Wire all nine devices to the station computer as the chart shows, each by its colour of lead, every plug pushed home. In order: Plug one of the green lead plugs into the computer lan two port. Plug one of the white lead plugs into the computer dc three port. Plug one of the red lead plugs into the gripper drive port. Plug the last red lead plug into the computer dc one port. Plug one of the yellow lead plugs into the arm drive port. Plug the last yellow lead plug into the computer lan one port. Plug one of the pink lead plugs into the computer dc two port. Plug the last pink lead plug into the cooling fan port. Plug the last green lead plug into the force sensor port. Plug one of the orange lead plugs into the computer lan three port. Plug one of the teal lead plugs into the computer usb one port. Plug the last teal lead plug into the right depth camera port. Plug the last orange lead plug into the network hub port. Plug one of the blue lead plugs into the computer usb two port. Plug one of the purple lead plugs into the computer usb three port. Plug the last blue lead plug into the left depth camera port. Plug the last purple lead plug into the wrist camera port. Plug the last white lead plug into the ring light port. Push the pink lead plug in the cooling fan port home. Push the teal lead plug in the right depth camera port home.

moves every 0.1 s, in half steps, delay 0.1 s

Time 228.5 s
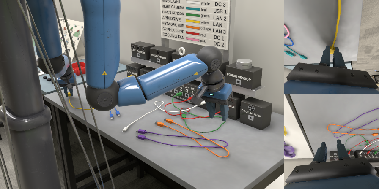C522 R556624493521594527420501560034e467585461 L395656653492591542402500482015e409586550

L520412498500504500500
L543424494500512500500
L578454490500520500500
L607486486500528500500
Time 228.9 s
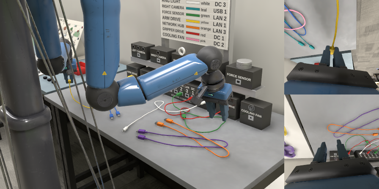C522 R556624493521594527420501560034e467585461 L402638652494590543401500488015e409586546

L618504483502532499500
L623510480502534499500
L624512477501536498500
L623512474501536498500
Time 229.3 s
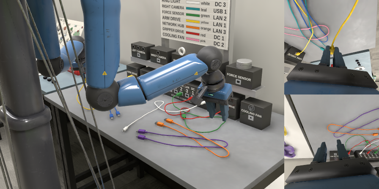C522 R556624493521594527420501560034e467585461 L428639648504590544401499512015e408586544

L621512474501534496500
L621512474501532496500
L622514470501532498500
L622514468501532498500
